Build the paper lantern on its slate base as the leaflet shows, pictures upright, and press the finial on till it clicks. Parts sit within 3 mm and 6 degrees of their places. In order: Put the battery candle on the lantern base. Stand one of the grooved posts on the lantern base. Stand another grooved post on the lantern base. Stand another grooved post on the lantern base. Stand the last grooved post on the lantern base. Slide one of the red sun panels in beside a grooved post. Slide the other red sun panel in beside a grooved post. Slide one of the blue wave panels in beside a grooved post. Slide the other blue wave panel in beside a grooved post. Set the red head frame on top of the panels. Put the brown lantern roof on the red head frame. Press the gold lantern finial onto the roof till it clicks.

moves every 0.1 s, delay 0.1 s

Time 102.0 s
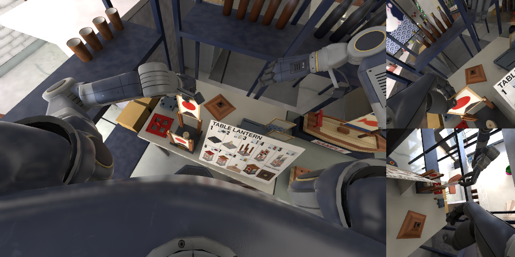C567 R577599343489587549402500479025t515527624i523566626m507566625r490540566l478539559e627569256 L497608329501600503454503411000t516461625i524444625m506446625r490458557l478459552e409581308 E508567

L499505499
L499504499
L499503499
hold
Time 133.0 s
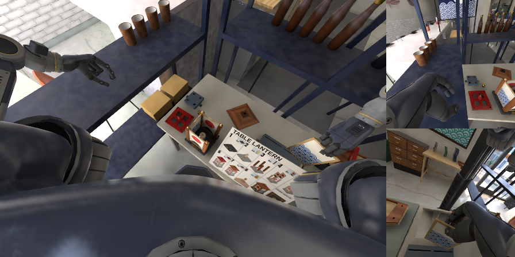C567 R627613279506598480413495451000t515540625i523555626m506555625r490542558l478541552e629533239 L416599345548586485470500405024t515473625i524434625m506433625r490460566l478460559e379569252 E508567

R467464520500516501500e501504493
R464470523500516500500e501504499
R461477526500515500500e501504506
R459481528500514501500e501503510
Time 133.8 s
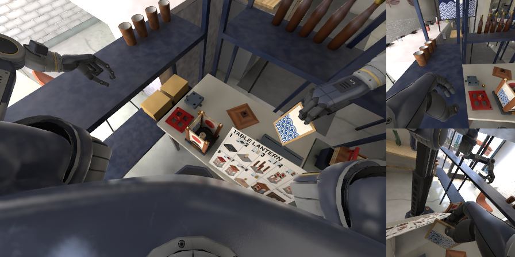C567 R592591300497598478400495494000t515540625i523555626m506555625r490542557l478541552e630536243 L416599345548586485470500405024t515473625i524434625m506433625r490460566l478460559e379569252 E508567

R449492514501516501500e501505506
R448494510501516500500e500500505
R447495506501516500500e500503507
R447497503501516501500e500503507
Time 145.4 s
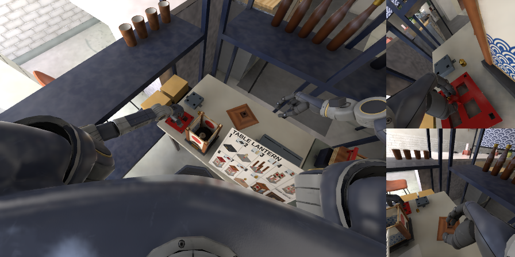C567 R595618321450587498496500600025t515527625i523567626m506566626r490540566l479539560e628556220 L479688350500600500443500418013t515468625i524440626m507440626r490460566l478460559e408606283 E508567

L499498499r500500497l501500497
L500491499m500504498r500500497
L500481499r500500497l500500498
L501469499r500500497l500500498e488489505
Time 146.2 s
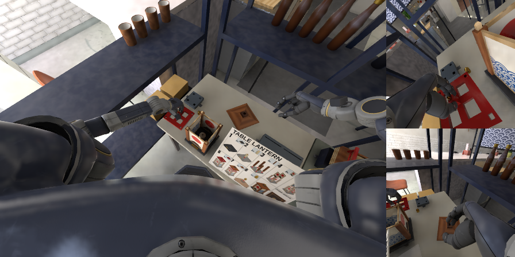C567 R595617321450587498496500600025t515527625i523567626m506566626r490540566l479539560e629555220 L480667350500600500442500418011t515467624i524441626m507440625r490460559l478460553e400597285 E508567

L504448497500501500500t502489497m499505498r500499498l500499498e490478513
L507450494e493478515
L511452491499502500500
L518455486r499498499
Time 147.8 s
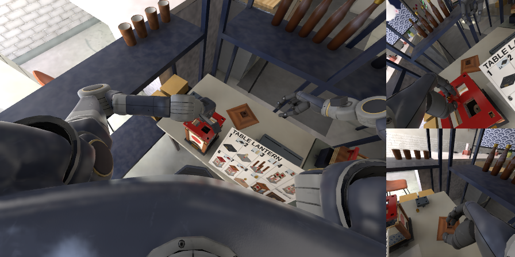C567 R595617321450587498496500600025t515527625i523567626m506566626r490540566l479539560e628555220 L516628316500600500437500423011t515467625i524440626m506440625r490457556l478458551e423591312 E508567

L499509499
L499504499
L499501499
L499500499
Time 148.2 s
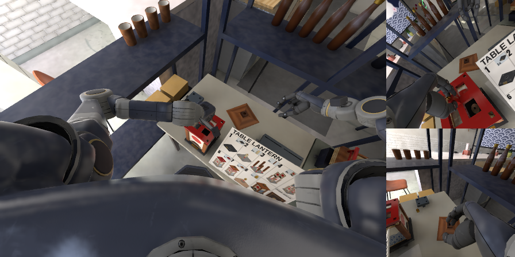C567 R595617321450587498496500600025t515527625i523567626m506566626r490540566l479539560e628555220 L517632315500600500437500423011t515467625i524440626m506440625r490457556l478458551e423592311 E508567

hold
hold
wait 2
L498502499499501499500
L498504500499503498500
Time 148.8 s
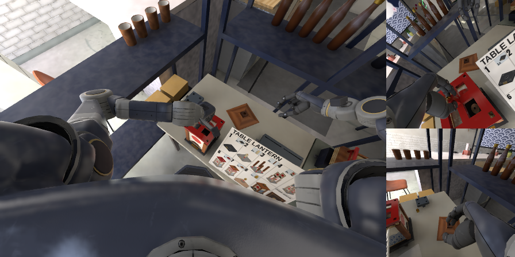C567 R595617321450587498496500600025t515527625i523567626m506566626r490540566l479539560e628555220 L517632315500600500436500423011t515467625i524440626m506440625r490457556l478458551e422592310 E508567

L498505500
L498504499500501499500
L499504498
L499505499e499499500
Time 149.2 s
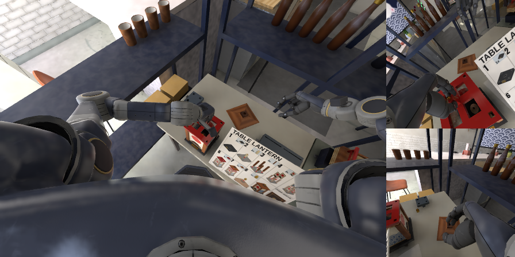C567 R595617321450587498496500600025t515527625i523567626m506566626r490540566l479539560e628555220 L516634315502600499434500424011t515467625i524440626m506440625r490457556l478458551e420593308 E508567

L499506499
L499507499
L499505499
L498502499
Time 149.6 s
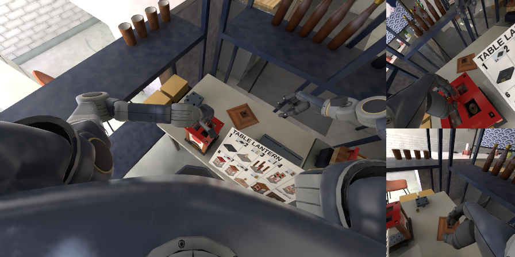C567 R595617321450587498496500600025t515527625i523567626m506566626r490540566l479539560e628555220 L516637315502600499434500425011t515467625i524440626m506440625r490457556l478458551e420593308 E508567

hold
hold
hold
R497508506501498497500t500493500i500507500m500507500e503497510 L499500499t500495499i499504499m500502499
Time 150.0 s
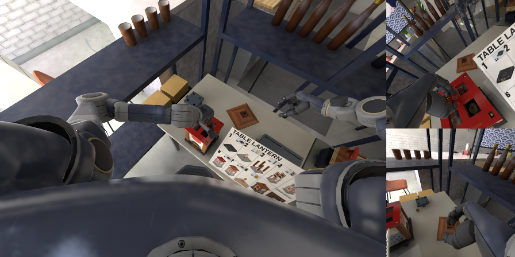C567 R595617321450587498496500600025t515527625i523567626m506566626r490540566l479539560e628555220 L516637315502600499434501425011t515467625i524440626m506440625r490457556l478458551e419593308 E508567

R495518513501496492500t500485500i500515500m500516500e505499524 L499499499t500501500i500501500m500501500
R493529521501495488500t500482500i500518500m500518500e506502536 L499499500t500501500i500498500m500498500
R491537527502494485500t500487499e506500544 L499499500t500502500i500497500m500497500
R490542530502493484500e503501552 Lt500503500i500496500m500496500e500500502
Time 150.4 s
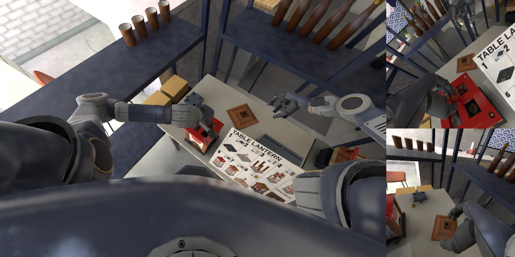C567 R593629330465594496488499599061t515509625i523585626m506585626r490540566l479539560e631554235 L516637316502600499434500424015t515469625i524438626m506438625r490457556l478458551e420593308 E508567

R491542530503492483500e499500554 L499496499t500507500i500492500m500492500r500501502l500501501
R491543529503492483500e494499558 L499487499t500511500i500488500m500489500r501503503l501503503
R491545528504493483500 L497478499r500501505l501502505
R491545528505493483500e485514552 L493470504499499499500r500501503l501501503
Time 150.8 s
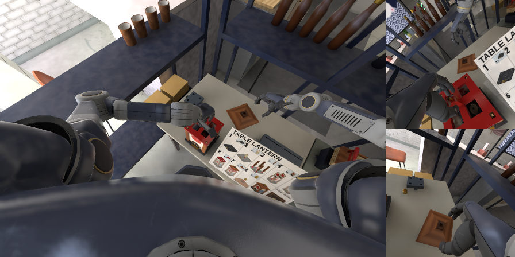C567 R590649343489599497476500597064t515507624i523586626m506586626r490540566l479539560e628555259 L516632315502600499434501424037t515479625i524427626m506427625r490459559l479461554e420591310 E508567

R491545527505492484500e484537535 L487467511498497497500r500500502l500500502
R492546523505493485500e483550521 L476470522496495495500r500500502l500499503
R494544518505494485500e482552511 L466476530495494494500r500500502
R495534513505495489500e484540506 L458479530495493493500r500500502l500500503
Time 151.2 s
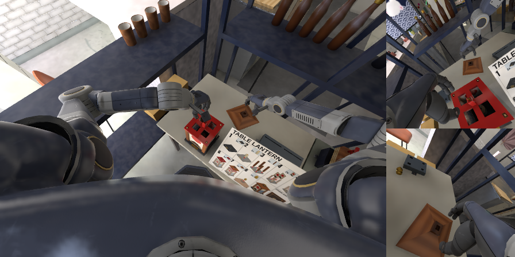C567 R588670354512599504465500594064t515507624i523586626m506586626r490540566l479539560e621574270 L507619324509599494440500420040t515481625i524425626m506426625r490459562l478460558e408585305 E508567

R497522508503497493500 L453482526494492492500r500500502
R499511504502499495500 L451485522495492492500r500500502
R499505501 L449487518495493492500r500500502l501500501
R501502499 L447488513496494493500
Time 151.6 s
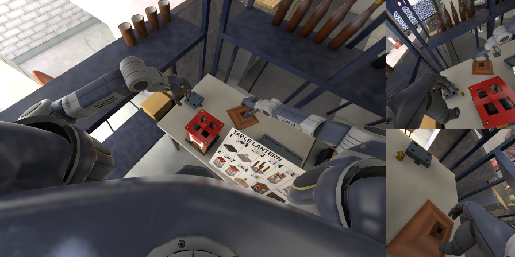C567 R588677357519598508462500593064t515507624i523586626m506586626r490540566l479539560e618582271 L486612335522597488450501414040t515481625i524425626m506426625r490459565l478461560e392584286 E508567

L447489508496494494500e478497454
L446491504497495495500e484497456
L445491501497496496500e489499458
L446490501497495495500e493500463
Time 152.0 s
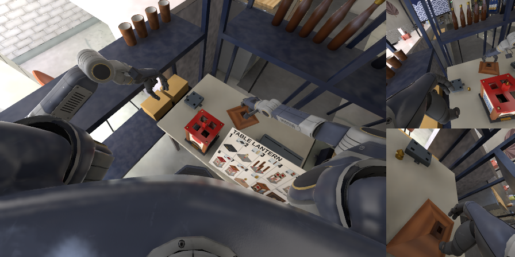C567 R588677357519598508463500593064t515507624i523586626m506586626r490540566l479539560e618582271 L462608337531594486457500410040t515481625i524425626m506426625r490459566l479461560e385584265 E508567

L447488504497494494500e496500471
L451485508496493492500e498499481
L457484510496493491500e498497490
L468488508497494493500
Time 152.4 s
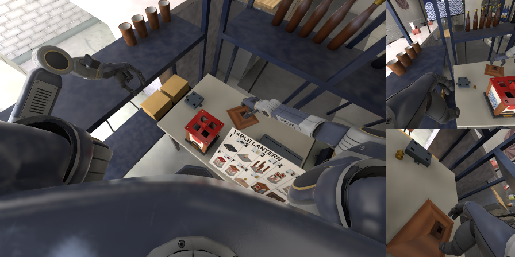C567 R588677357519598508463500593064t515507624i523586626m506586626r490540566l479539560e618582271 L441602341544589485466501406040t515481625i524425626m506426625r490459566l479461560e384584255 E508567

L480492505498496496500
L491495502499498498500
hold
hold
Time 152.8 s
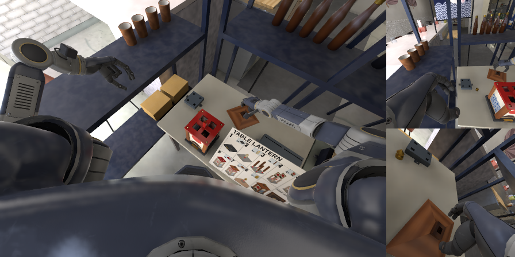C567 R588677357519598508463500593064t515507624i523586626m506586626r490540566l479539560e618582271 L436599342548586485470500405040t515481625i524425626m506426625r490459566l479461560e384583255 E508567

hold
hold
hold
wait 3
R501507499t500507500i500497499m500495499
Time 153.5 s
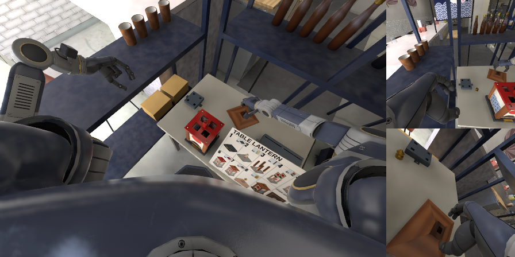C567 R588677357519598508463500593064t515507624i523586626m506586626r490540566l479539560e618582271 L436599342548586485470500405040t515481625i524425626m506426625r490459566l479461560e384583255 E508567

R501515500
R501519500t500506500i500496500m500495500 L501500499
R502520500t499500500i500499500m500500501
R502519499t500504500i500497500m500498500r500500499l500500499
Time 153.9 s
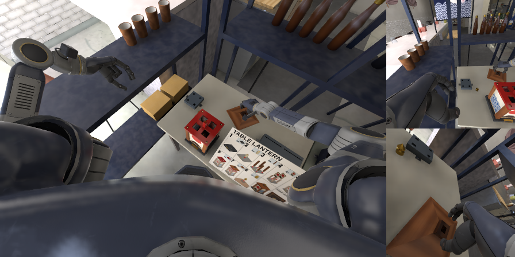C567 R589685357519598508463500593053t515514624i523582625m506581625r490540566l479539560e615586273 L436599342548586485470500405040t515481625i524425626m506426625r490459566l479461560e384583255 E508567

R502515499t500502500i500497500r500501500l500501500
R501508499t500503500i500498500l500500499
Rt500506500i500496500m500496500r500501498l500500498
Rt500501500i500499500m500499500r500499500l500499500
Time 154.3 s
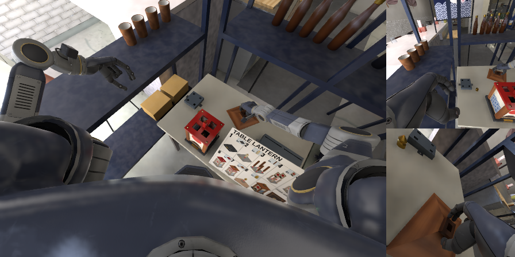C567 R589689357519598508463500593046t515517624i523579625m506578625r490541565l479539558e613588274 L436599342548586485470500405040t515481625i524425626m506426625r490459566l479461560e384583255 E508567

Rt500498500r500499501l500500501
hold
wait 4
Rt500505500i500495500m500496500
hold
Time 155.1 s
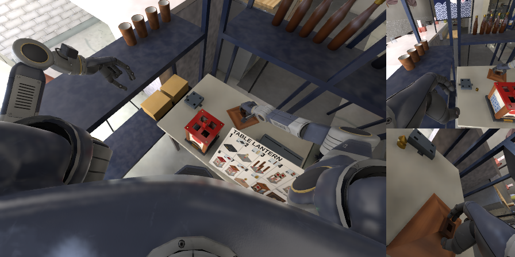C567 R589689357519598508463500593048t515516624i523578625m506578625r490540566l479539559e613588274 L436599342548586485470500405040t515481625i524425626m506426625r490459566l479461560e384583255 E508567

Ri500495500m500496500
Rt500504500i500496500m500496500
Rt500504500i500496500m500496500
Rt500504500i501500500m500496500
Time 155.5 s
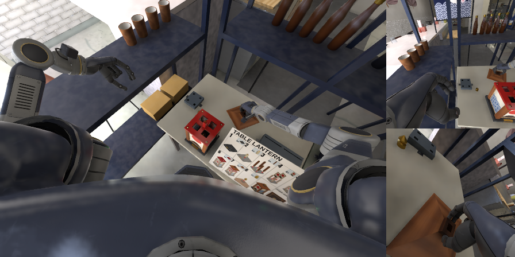C567 R589689357519598508463500593036t515521625i524572625m506572625r490540566l479539559e613588274 L436599342548586485470500405040t515481625i524425626m506426625r490459566l479461560e384583255 E508567

Rt500502500i500499500m500499500
Rt500507498i500496499m500498499r500501498l500500499
Rt501512497i499494498m500496498r500500497l501500497
Rt501512497m500495498r500500497
R499494499t501512498i499493499m500494499r500500497l501501497
R498485499r500500497
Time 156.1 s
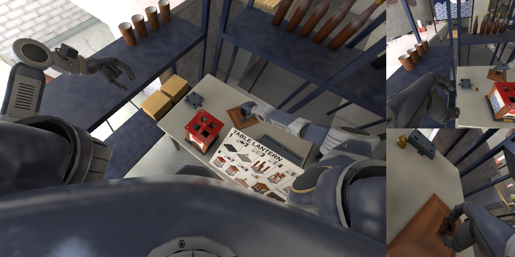C567 R589688357519598508462500593034t515523624i523572625m506572625r490540563l479539556e613588274 L436599342548586485470500405040t515481625i524425626m506426625r490459566l479461560e384583255 E508567

R494475497500499500500r500500497l500500498 L500499498
R487466495500498500500r500500497l500500498
R480460493500497500500e512484492
R478455492500496500500r500501497l500501498e512480495
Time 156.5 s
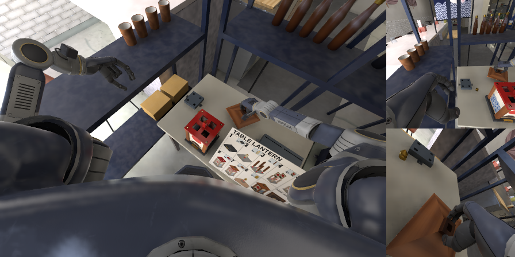C567 R583675356519598508460500592034t515523624i523571625m506571625r490540559l479540554e618583270 L436599342548586485470500405040t515481625i524425626m506426625r490459566l479461560e384583255 E508567

R477454492500496500500e511478498
R476454492500497500500e509477501
R476454492500496500500r499501499l500501499
R476453492500496500500
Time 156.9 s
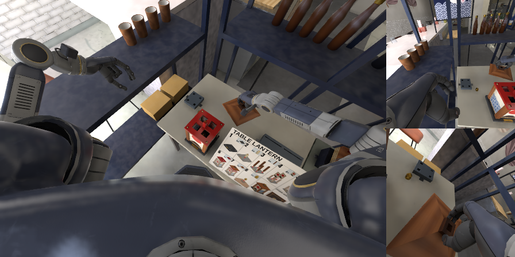C567 R574657353519598510456500590034t515523624i523571625m506571625r490541557l479541552e621576269 L436599342548586485470500405040t515481625i524425626m506426625r490459566l479461560e384583255 E508567

R475455490500496500500
R473456489500495500500r500501499e502475508
R471458488499494500500e500474511
R468460486499494500500e498477512
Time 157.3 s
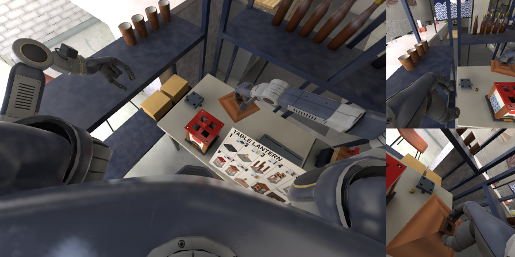C567 R561635348518598511448500585034t515523624i523571625m506571625r490542556l478542551e624563271 L436599342548586485470500405040t515481625i524425626m506426625r490459566l479461560e384583255 E508567

R467463484500494501500e497479511
R467465481500493501500e496479511
R466467477500493500500
R466469474500493500500
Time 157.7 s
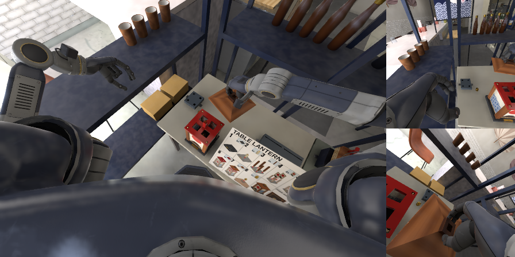C567 R546619340517598513440500580034t515523624i523571625m506571625r490542556l478542551e622554276 L436599342548586485470500405040t515481625i524425626m506426625r490459566l479461560e384583255 E508567

R466471472500493500500
R466474470500493500500
R465480468499493500500e486488520
R464488467500492500500e484491523
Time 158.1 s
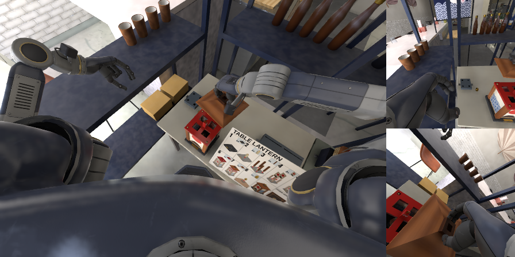C567 R531608328515598515432500573034t515523624i523571625m506571625r490542556l478542551e618549283 L436599342548586485470500405040t515481625i524425626m506426625r490459566l479461560e384583255 E508567

R464499468500491500500
R468510471500491500500
R477518478499493500500
R489521488500496501500
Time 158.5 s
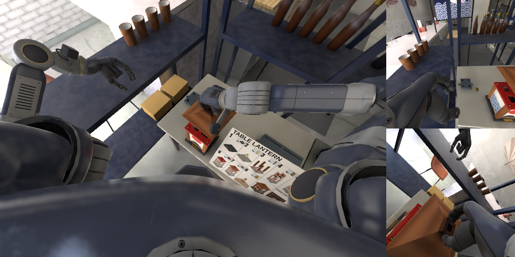C567 R517612316514598516423500564034t515523624i523571625m506571625r490542556l478542551e610553293 L436600342548586485470500405040t515481625i524425626m506426625r490459566l479461560e384583255 E508567

R498519495
R501512498e499507500
R501506499500500500500
R501502499
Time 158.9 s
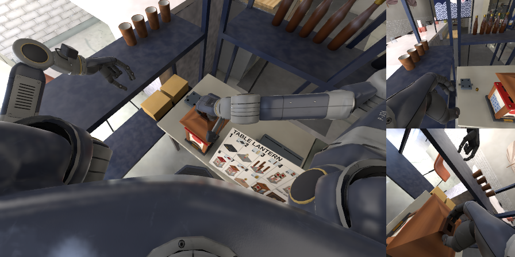C567 R516618315513598517422500563034t515523624i523571625m506571625r490542556l478542551e608557294 L436599342548586485470500405040t515481625i524425626m506426625r490459566l479461560e384583255 E508567

R500500499
hold
hold
hold
hold
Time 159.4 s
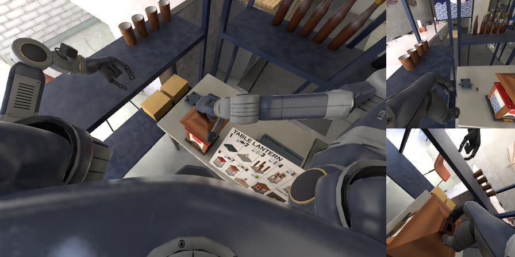C567 R516618315513598517422500563034t515523624i523571625m506571625r490542556l478542551e609557294 L436599342548586485470500405040t515481625i524425626m506426625r490459566l479461560e384583255 E508567

hold
R502499498
hold
hold
hold
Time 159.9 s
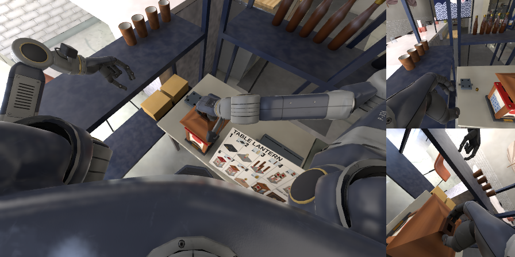C567 R517618315513598517422500563034t515523624i523571625m506571625r490542556l478542551e609557293 L436599342548586485470500405040t515481625i524425626m506426625r490459566l479461560e384583255 E508567

R501503499
R501506499
R502507499
R501507498
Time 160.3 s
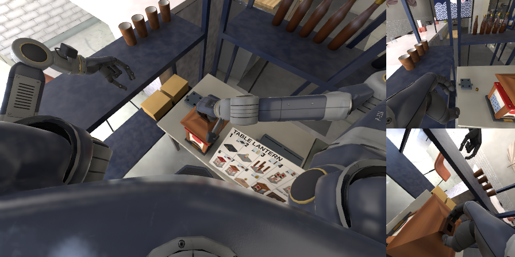C567 R517621315513598516422500563034t515523624i523571625m506571625r490542556l478542551e609559293 L436599342548586485470500405040t515481625i524425626m506426625r490459566l479461560e384583255 E508567

R501506498
R501506498
R500505499
R500504499
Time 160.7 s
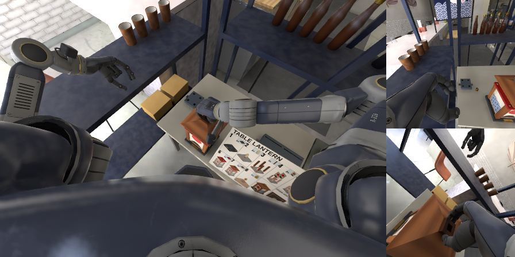C567 R517624315513598517422500563034t515523624i523571625m506571625r490542556l478542551e609561293 L436599342548586485470500405040t515481625i524425626m506426625r490459566l479461560e384583255 E508567

R501504499
R501504499501500499500
R501505498
R501507498500500500500
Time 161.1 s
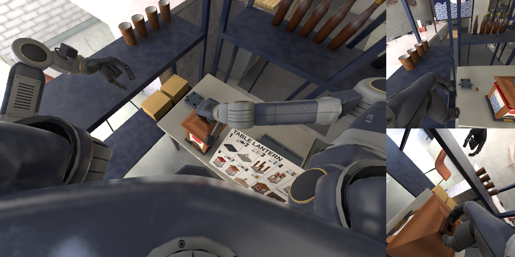C567 R517626315514598517422500563034t515523624i523571625m506571625r490542556l478542551e609563293 L436599342548586485470500405040t515481625i524425626m506426625r490459566l479461560e384583255 E508567

R501510499
R501513499e500506499
R501514499i500494499m500494498r500501500e499507499
R500513498e499508499
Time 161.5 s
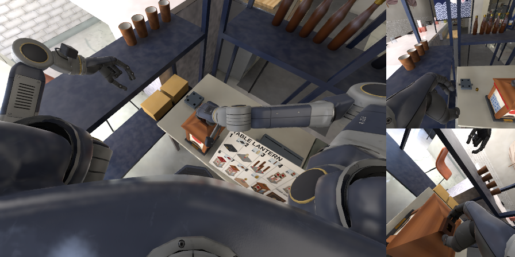C567 R517632315514598517422500563034t515523624i524571625m506571625r490542556l478542551e608567292 L436599342548586485470500405040t515481625i524425626m506426625r490459566l479461560e384583255 E508567

R501510498
R501506498
R501504499
hold
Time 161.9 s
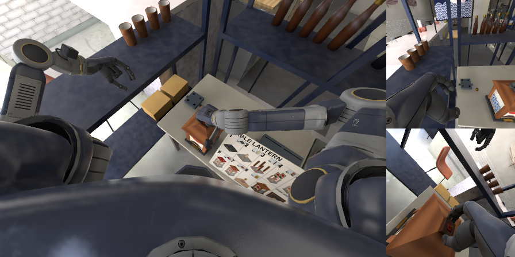C567 R517636315514598517422500563034t515523624i524571625m506571625r490543556l478542551e608569292 L436600342548586485470500405040t515481625i524425626m506426625r490459566l479461560e384583255 E508567

hold
Rt500509498i499496499m500495498 L510506502501503502500t500503500i500497500m500496500
R501500499t500503500i500498500m500498500 L520514505502507504500t500505500i500496500m500495500
R501499499t500499500i500501500m500501500 L531522508503510506500
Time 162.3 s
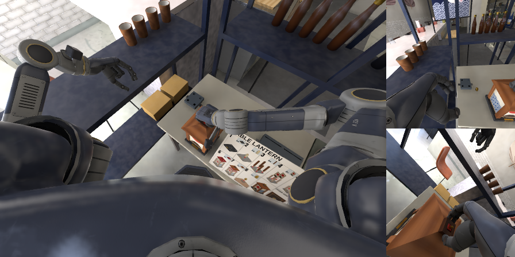C567 R517636315514598517422500563035t515522624i524571625m507571625r490543556l478542551e608569292 L440603344545588484465500406045t515483625i524423626m506423625r490459566l479461560e385584258 E508567

Rt500498500i500502500m500502500 L538528511503513507500m500498500e505503530
Rt500497500i500504500m500503500 L541532513504515508500e507503535
R501497499t500496500i500504500m500504500 L540533515506515508500e511506535
R500489498t500490500i500510500m500510500r500498503l500499501 L540533517507515507500e515507537
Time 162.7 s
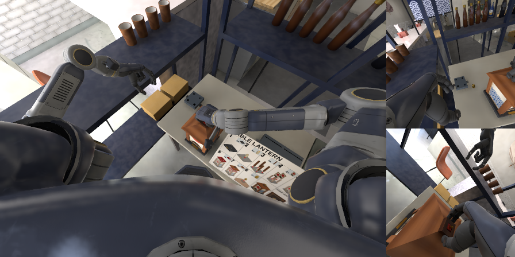C567 R517635315514598517422500563042t515519624i524575625m507575625r490543556l478542551e608569292 L456617350531593481445501416049t515486625i524421626m506421625r490459566l479461560e388586272 E508567

R500480497i500508500r500497504l501498505 L539534518507515507500
R503473498499502501500r500498506l500499504 L538535517507515507500
R509469501497505503500t500498500l500499502 L537535517507515507500
R523472508494510506500l500500502e526475477 L537536517508515507500
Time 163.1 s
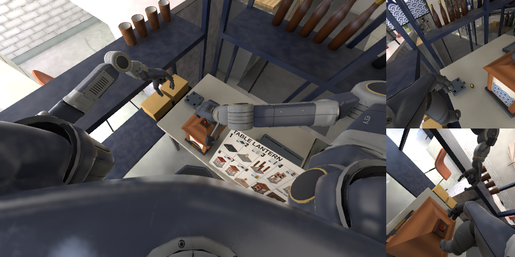C567 R519624315512598514425500566058t515510624i524583625m507583625r490540562l478540556e611562291 L473632358516597484427501432049t515486625i524421626m506421625r490459566l479461560e397589288 E508567

R538478513491514510500r500500502e534475459 L537537516508515506500
R547485514491516511500r500500502 L536538515508515505500
R550490511491516511500r500500502l500500502 L536539514509515505500e532508525
R551495508492515511500r500500502 L534539513510515505500e534507523
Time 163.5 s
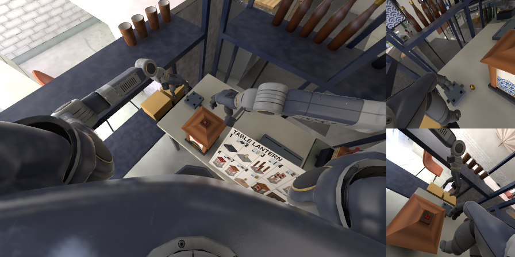C567 R536617320498600500441499581059t515510625i524583625m507583625r490540565l478540558e625553270 L488650366505600493413501451049t515486625i524421626m506421625r490459566l479461560e410593301 E508567

R551498505494514511500 L533540512510515504500e537510519
R550499501495514510500l501500501 L531542509509515503500e538512515
R550499498495514510500 L529544506509515503500
R551499496495513511500l501499501 L526544501510515502500
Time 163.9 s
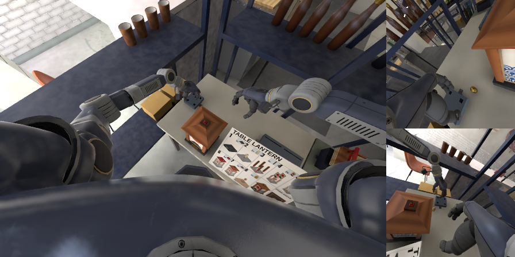C567 R558616322481598493460499592059t515510625i524583625m507583625r490540566l479540559e631552244 L502669371498600506404500473049t515486625i524421626m506421625r490459566l479461560e426597308 E508567

R551499494495513511500 L522542497509513501500
R550499493496513511500 L515533496507509501500
R549500495497513511500e493520464 L509522497504506501500
R546501498498513511500e493517473 L504511498503504500500
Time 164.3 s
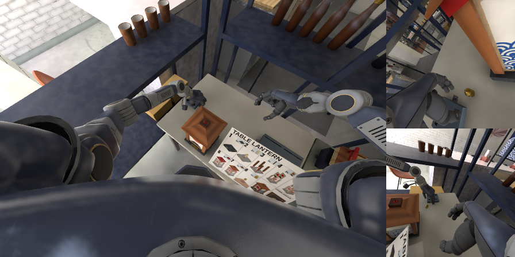C567 R580616320463593493480499598059t515510625i524583625m507583625r490540566l479539560e629560224 L509684370498599516401500488049t515486625i524421626m506421625r490459566l479461560e438603308 E508567

R541502500498513511500 L501505499
R530502501498510508500
R518501501499506505500
R508500500 L499499499
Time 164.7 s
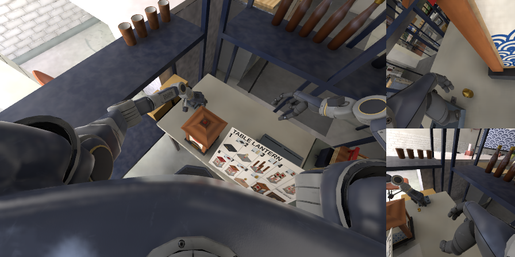C567 R594616321450587498495500600059t515510625i524583625m507583625r490540566l479539560e626566218 L510685370498598517400500490049t515486625i524421626m506421625r490459566l479461560e439604307 E508567

hold
hold
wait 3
R497499500 L498498499
hold
